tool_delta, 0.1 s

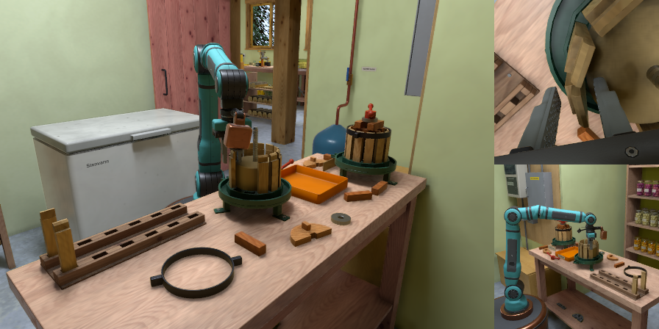R -45 324 1017, -1 100 0, 96 1 29, 34. Base. Camera 500, 0 32 95, 100 0 0

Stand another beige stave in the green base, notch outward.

R500500500500500500499
